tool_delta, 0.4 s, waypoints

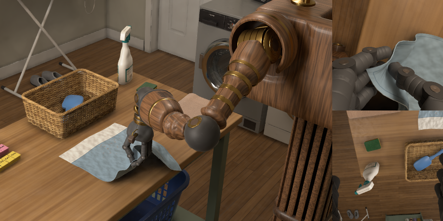R -42 586 1933, 0 100 0, -61 0 -79, 126, tips 0 -75 145, 23 74 147, 0 74 147, -23 74 147. L -60 1028 1394, -14 98 -13, -91 -7 40, 1, tips 0 10 144, 23 -5 146, 0 -9 148, -23 -3 146. Camera 1129, 2 51 86, 100 -5 0

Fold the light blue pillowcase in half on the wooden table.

R500500500 L490562477503494487499t500496499i500501499m500506498r500501500
